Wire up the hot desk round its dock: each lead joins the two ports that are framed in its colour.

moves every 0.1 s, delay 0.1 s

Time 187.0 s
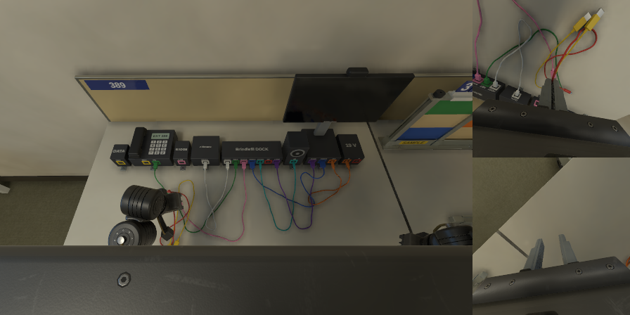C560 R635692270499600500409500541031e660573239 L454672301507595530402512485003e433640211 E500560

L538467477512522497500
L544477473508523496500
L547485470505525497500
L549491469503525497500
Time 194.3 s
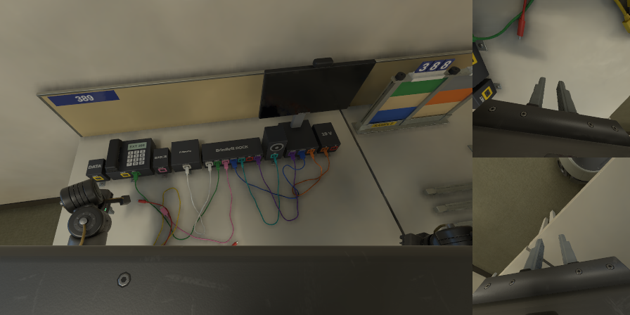C560 R635692269499600500409499541031e660573239 L393690297483599500501500400024e418641222 E500560

B500500442
B500500453
L499500499 B500500470
R499500501 B500500487
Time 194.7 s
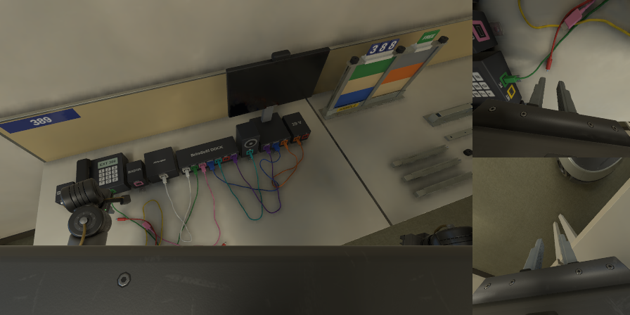C560 R635692269499600500409499541031e660573239 L393690297483598499501500400024e418641223 E500560

R499500502 L499500499
hold
hold
hold
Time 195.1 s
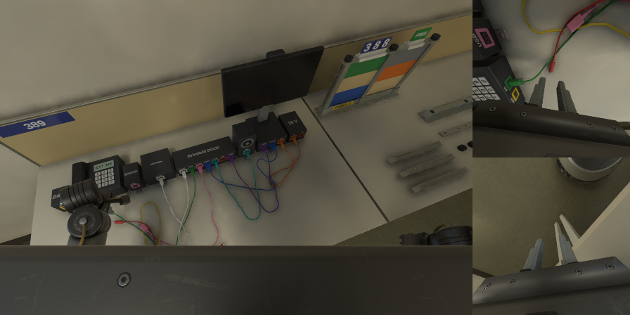C560 R635692269499600500409500541031e660573239 L393690297483599499501500400024e418641222 E500560

hold
L495512500500500499492
L490525501500499497500
L488533501500499496500
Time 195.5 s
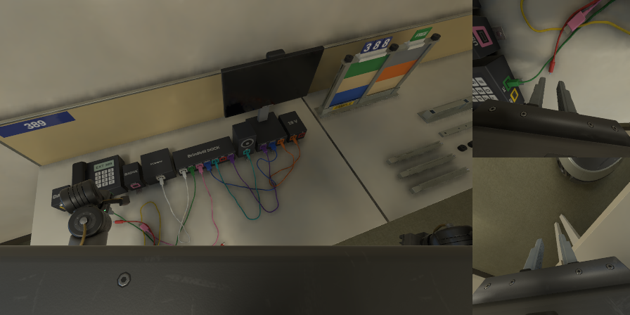C560 R635692270499600500409499541031e660573239 L391695297485599499502500400016e423642225 E500560

L490533501501499497500
L494529500501499498500
L498521499500500499504
L499511499
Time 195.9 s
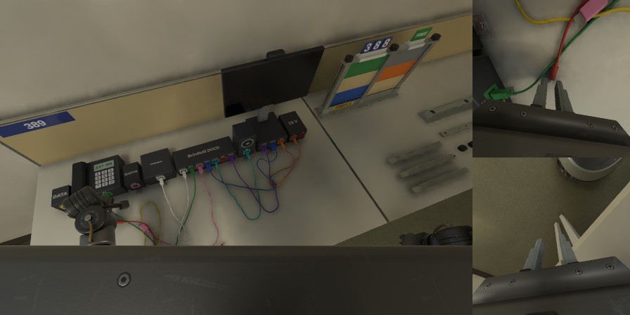C560 R635692270499600500409499541031e660573239 L388707297489599500503500400020e432644231 E500560

L501504500
L507500501
L513500501
L517500500
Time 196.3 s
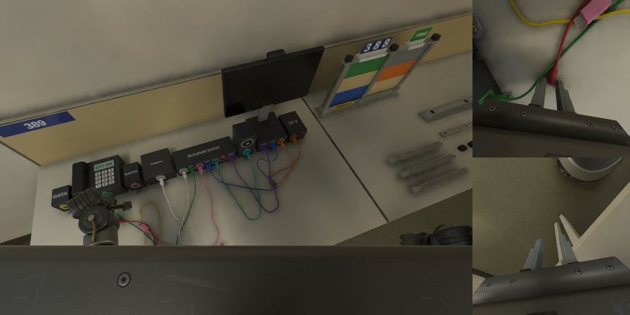C560 R635692270499600500409500541031e660573239 L391708297488599500503500400020e432644230 E500560

L517500500
L511500500
hold
L500500500
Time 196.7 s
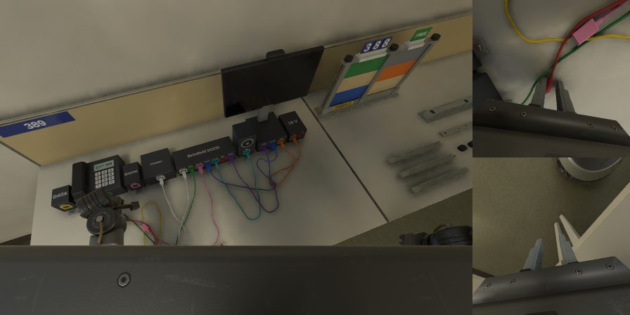C560 R635692270499600500409499541031e660573239 L395708297488599500503500400020e432644228 E500560

L500500500500500500480
hold
hold
hold
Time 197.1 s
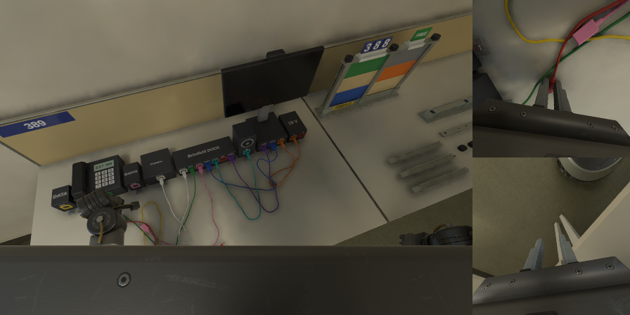C560 R635692270499600500409499541031e660573239 L395708297488599500503500400011e432644228 E500560

hold
hold
L500485500
L501470501500501500500
L509461504500505500500
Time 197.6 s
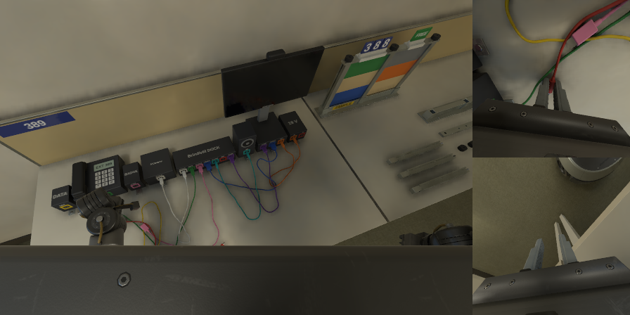C560 R635692269499600500409500541031e660573239 L395703297488599500502500400010e428643226 E500560

L521461509500509500500
L536473516500513500500
L548488522499516500500
L555496526500518500500
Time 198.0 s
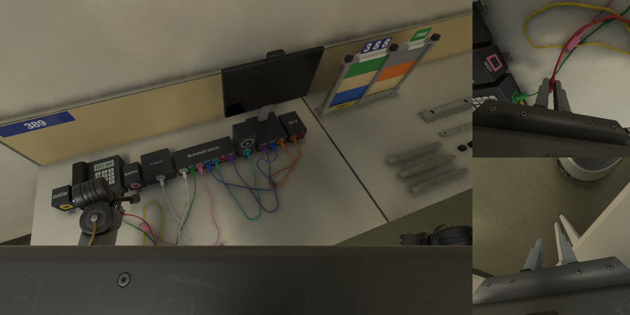C560 R635692270499600500409500541031e660573239 L406691302488599502488500401010e419642226 E500560

L556497527500520500500
L556498526500522500500
L557499526500523500500
L556500525501523499500
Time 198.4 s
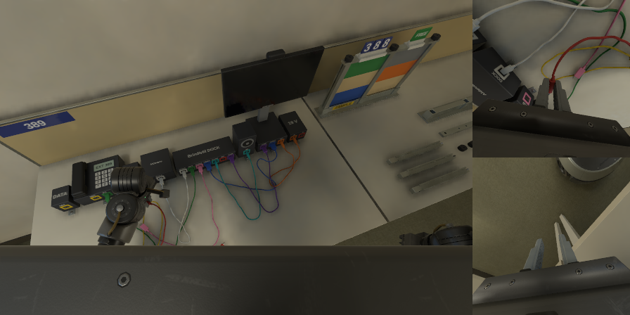C560 R635692270499600500409500541031e660573239 L429689313487599505460499408010e419642237 E500560

L557500526501524499500
L556500526501523500500
L556501526500523500500
L556501526500523500500
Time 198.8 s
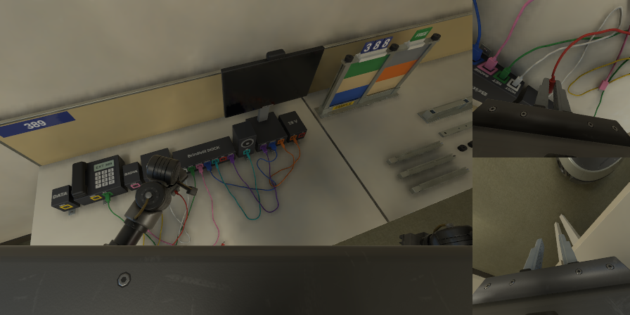C560 R635692270499600500409500541031e660573239 L452690324489599510432500427010e427643250 E500560

L556500526501521500500
L556500525501519500500
L554500525501518499500
L551503527500516499500
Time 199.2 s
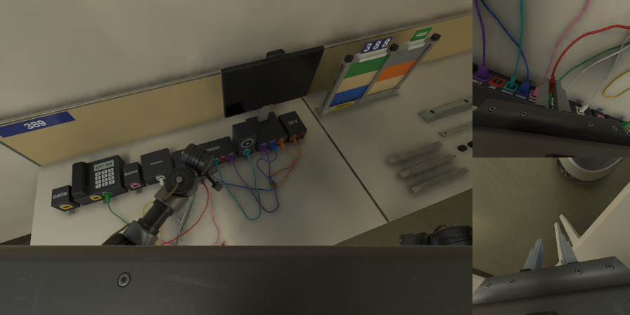C560 R635692270499600500409500541031e660573239 L475690334492599513413499450010e440640264 E500560

L545506529500513499500
L530514531501508500500
L514520531501504500500
L503522525
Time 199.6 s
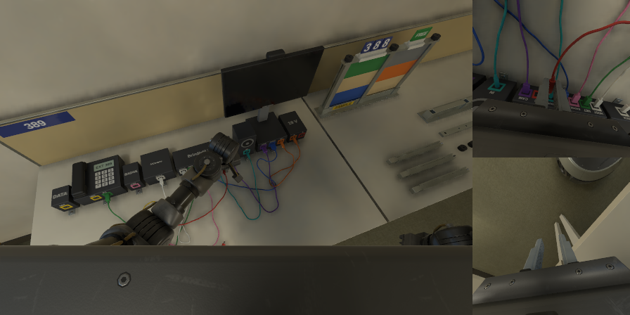C560 R635692270499600500409499541031e659573239 L491694347494599514406499465010e452634276 E500560

L499518517
L497512508
hold
hold
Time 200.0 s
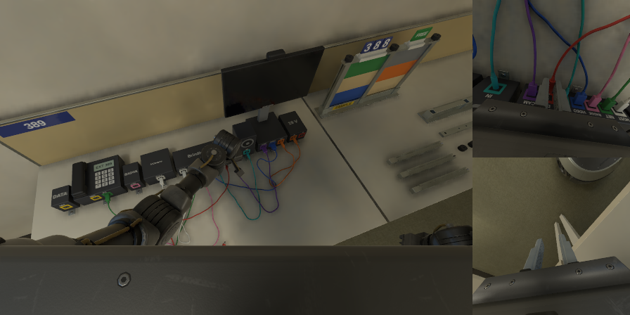C560 R635692269499600500409500541031e660573239 L492701353494599515406500465010e454632280 E500560

hold
L498500502
L497501505500501499500
L497500506
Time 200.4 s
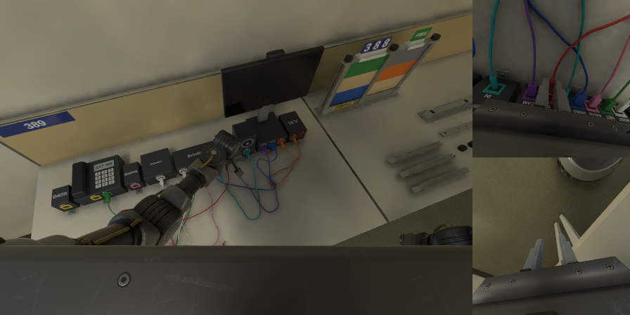C560 R635692270499600500409500541031e660573239 L491701354494599515406500465010e454632281 E500560

L498500505500500500500
L498499506
L497500508
L496500511
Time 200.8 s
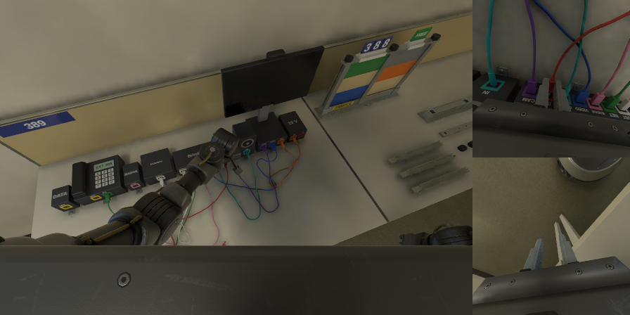C560 R635692270499600500409499541031e660573239 L490701356495599514406500466010e455631282 E500560

L494500515
L493501516
L494501514
hold
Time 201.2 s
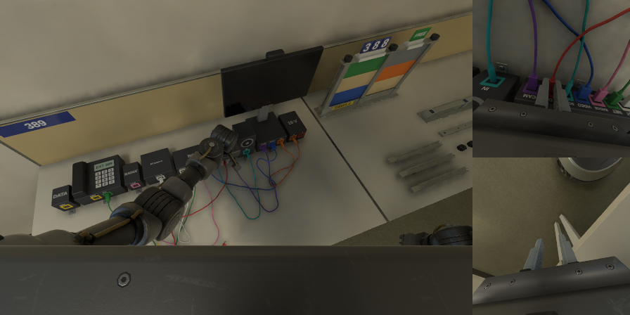C560 R635692270499600500409499541031e659573240 L489701359495599512406500466011e456629286 E500560

hold
L496501509
L498500504
L499500501
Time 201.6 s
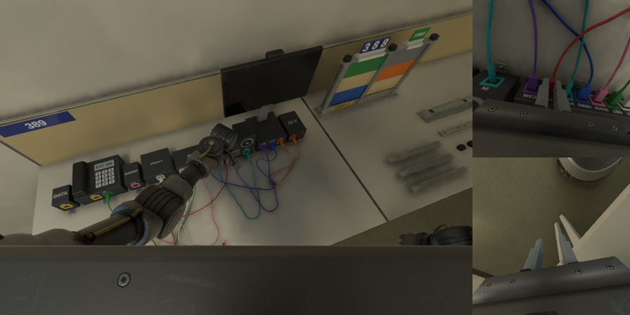C560 R635692270499600500409499541031e659573240 L489701359495599512406500466010e455629285 E500560

L499500499
L499500498
hold
hold
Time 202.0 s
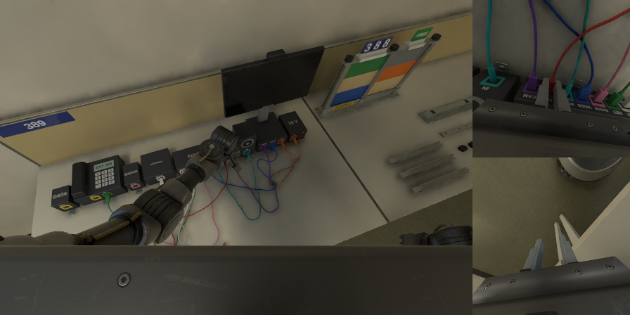C560 R635692269499600500409500541031e660573239 L490701357495599515406500466010e455630283 E500560

L499500498499500500510
L499500498499500500508
hold
hold
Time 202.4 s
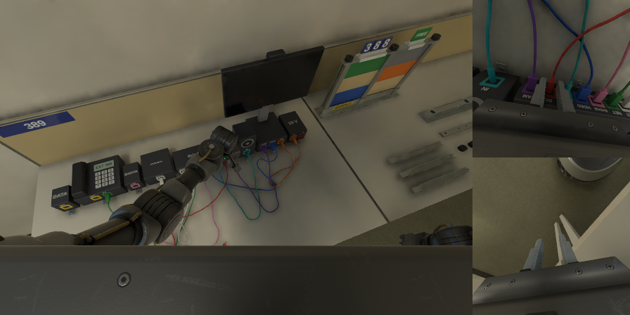C560 R635692270499600500409500541031e660573239 L490701357495599514406500466018e455630283 E500560

L500498499500499500507
L500487496500498500500
L498477490500496500500
L491476473499486500500
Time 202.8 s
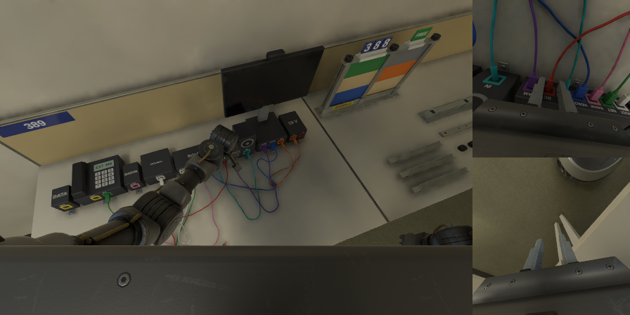C560 R635692269499600500409500541031e660573239 L489696355495599514407500463025e453632280 E500560

L482481455498474499500
L474488445498464498500
L469494444497458498500
L466499447497455497500
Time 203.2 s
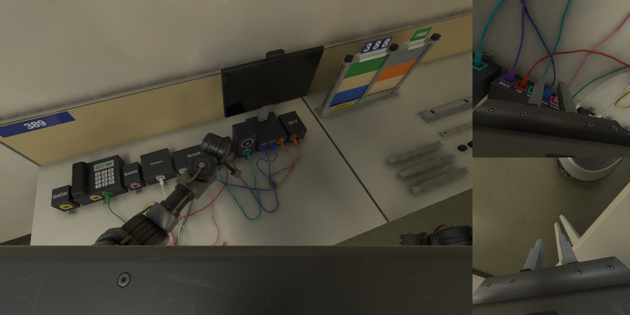C560 R635692270499600500409499541031e660573239 L480690335492599508434501425025e443639266 E500560

L465501451497454497500e468510463
L465501451498453497500
L465500451499453497500
L464501449499454496500
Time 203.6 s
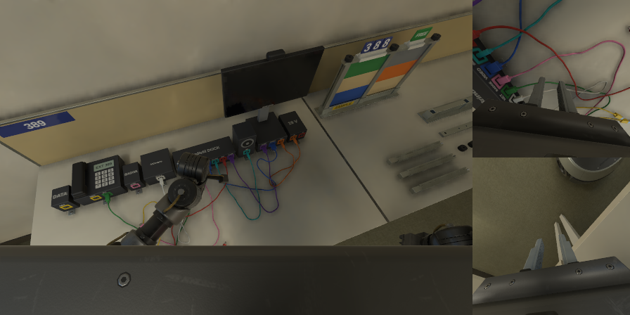C560 R635692269499600500409499541031e660573239 L466690314495600501494501400025e428643250 E500560

L463503449500456496500
L465511452500462497500
L470518457500469498500
L478519469500480499500
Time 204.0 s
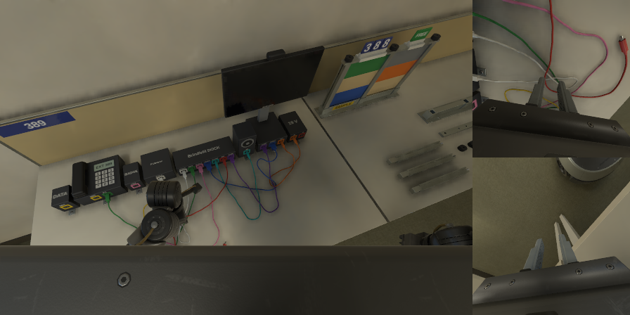C560 R635692270499600500409500541031e660573239 L452694295500600500548500412025e419642229 E500560

L486515479500489500500
L493509490
hold
hold
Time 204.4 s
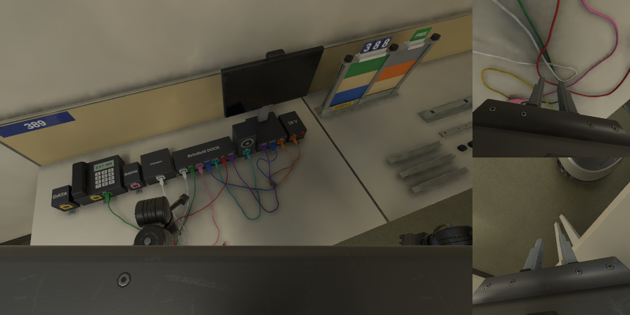C560 R635692270499600500409499541031e660573239 L448698289500600500556500417025e420641221 E500560

hold
hold
hold
hold
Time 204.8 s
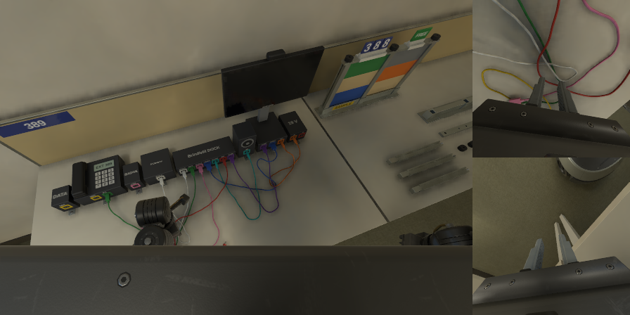C560 R635692270499600500409500541031e660573239 L448698289500600500556500417025e420641221 E500560

L501500501
hold
hold
hold
B500500503
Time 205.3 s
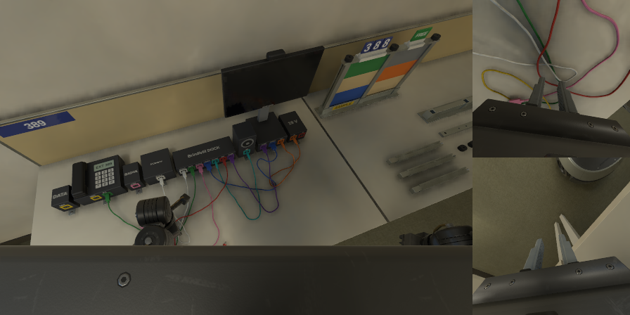C560 R635692270499600500409500541031e660573239 L448698289500600500556500417025e420641221 E500560

B500500514
B500500530
R499499501 L499500500 B500500546
R499499502 B500500559
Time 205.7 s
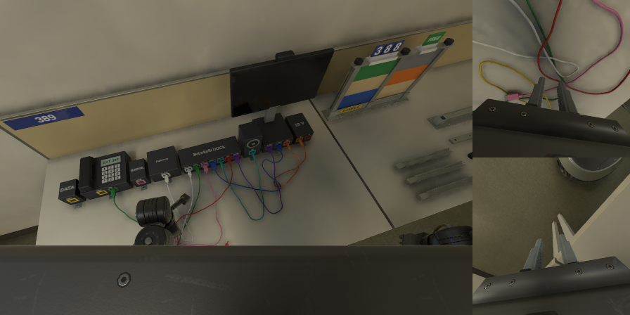C560 R635692270499600500409499541031e659573239 L448698289500600500556500417025e420641222 E500560

B500500567
R499500501 L499500499 B500500570
L500500499501499500500 B500500571
B500500568
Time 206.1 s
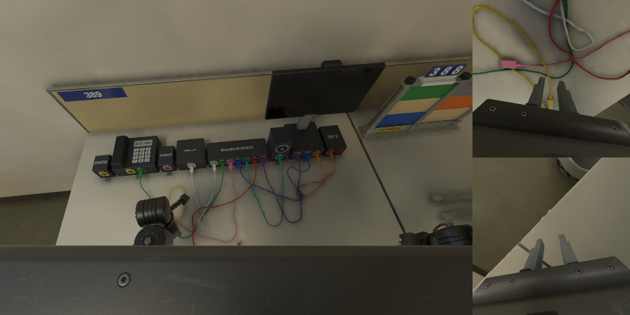C560 R635692270499600500409499541031e660573239 L448698289500600500556500417025e420641221 E500560

L500500500500500500500 B500500562
B500500551
R500500499 B500500537
B500500521
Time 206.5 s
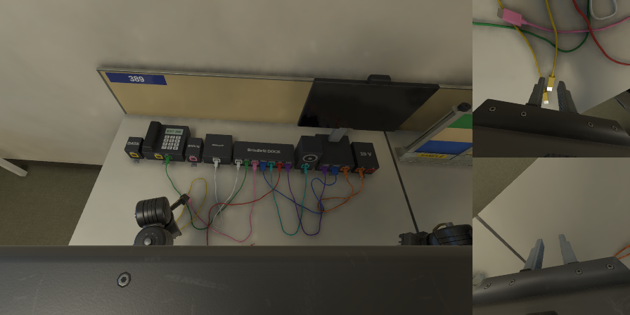C560 R635692270499600500409500541031e660574239 L448698289500600500556500417025e420641221 E500560

R501500498
R501500498 L501500500
L501500500
hold
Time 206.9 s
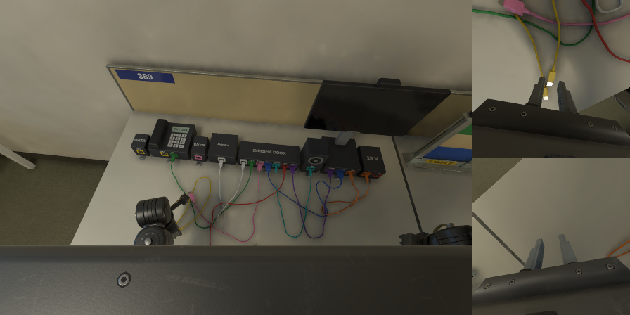C560 R635692270499600500409500541031e660573239 L448698289500600500556500417025e420641221 E500560

hold
L503510502495499506493
L506520503491499512500
L502524503493499511500
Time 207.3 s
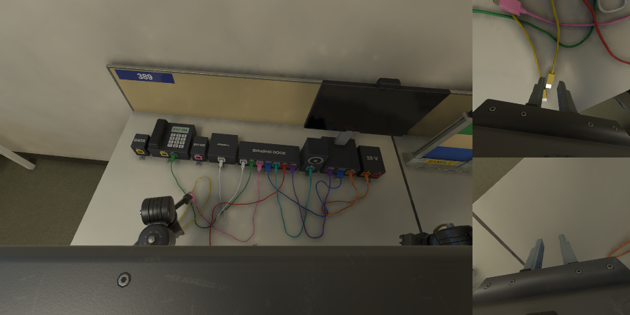C560 R635692270499600500409499541031e660573239 L450702290492599494557500418019e417642230 E500560

L500520501
L501512499499500501500
hold
hold
